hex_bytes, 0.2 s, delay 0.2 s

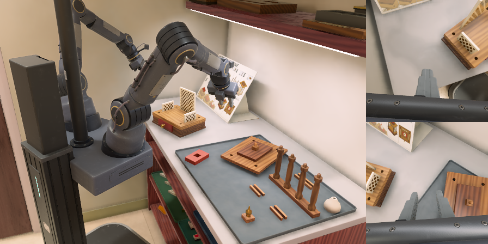R 184 489 1235, 26 82 51, 89 0 -46, 34. L -185 520 1666, 50 86 2, -4 4 -100, 0. Base. Camera 707, 0 42 91, 100 -1 0

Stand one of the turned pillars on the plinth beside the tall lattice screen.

73BA587C66E77DF986B18800800800800800800FFF800800800
